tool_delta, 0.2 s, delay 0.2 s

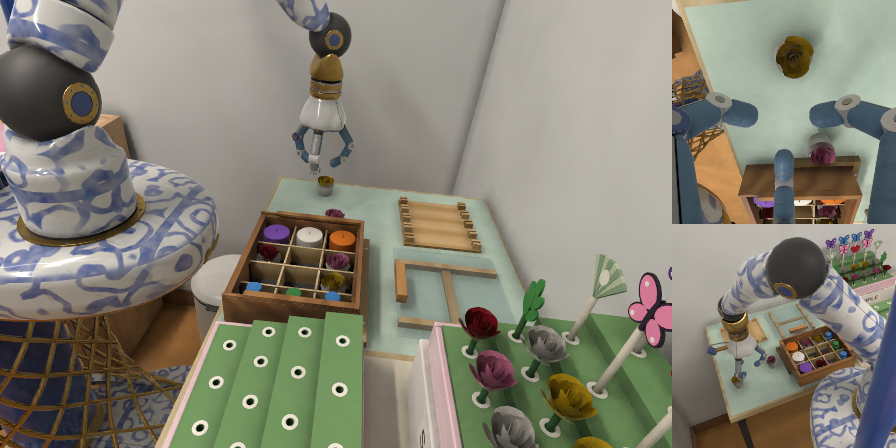R -7 362 757, -2 100 0, 77 2 -64, 46, tips 0 -31 133, 27 16 133, -27 16 133. Base. Camera 1247, 4 55 83, 100 -8 0

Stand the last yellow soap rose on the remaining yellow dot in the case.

R539484519499502492501t500499500i500500500m500500500 B500500500
